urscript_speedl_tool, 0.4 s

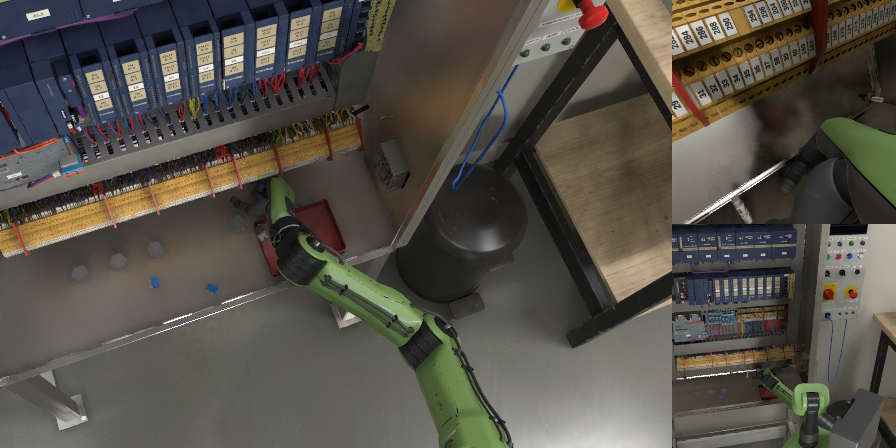R -26 1364 588, -73 59 34, 40 -4 92, 14, tips 15 26 125, 15 68 125, 6 43 74, -10 40 66. Camera 1406, 10 93 36, 99 -11 0

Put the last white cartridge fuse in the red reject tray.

speedl(in_tool([0.022, 0.012, 0.035, 0.05, 0.04, -0.11]), a=5)
rq_move(216)
set_thumb([0.000, 0.000, 0.000])
set_index([0.000, 0.000, 0.000])
set_middle([0.000, 0.000, 0.000])
set_ring([0.000, 0.000, 0.000])
